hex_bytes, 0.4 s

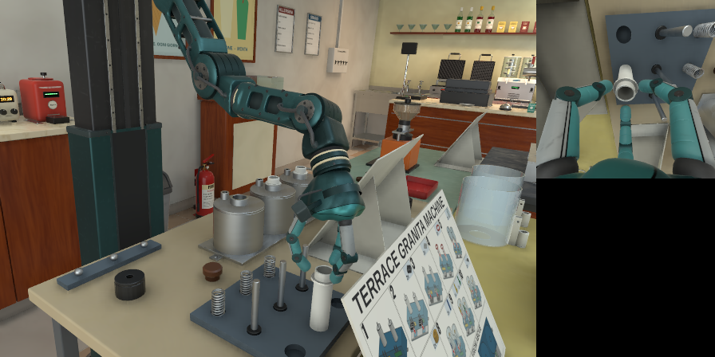R 110 313 557, 0 100 0, -38 0 92, 46, tips 0 -31 152, 27 16 153, -27 16 153. Base. Camera 1246, 1 29 96, 100 -5 0

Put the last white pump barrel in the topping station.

8027FD85E800800800B0D800800800800800800800800800800800800
